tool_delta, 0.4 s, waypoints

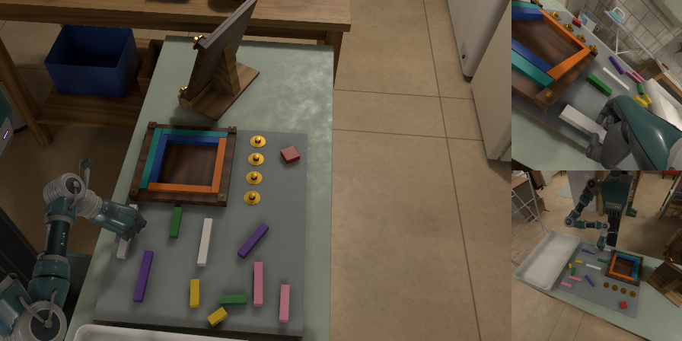R -343 1122 626, 0 100 0, 100 0 -9, 9, tips 17 29 106, 18 61 108, 6 43 73, -10 40 65, -21 39 59. Base. Camera 1144, 0 81 59, 100 1 0

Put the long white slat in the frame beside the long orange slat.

R500500497500500500491t500505498i501494498m500500496r500500496l501500497 B500500500
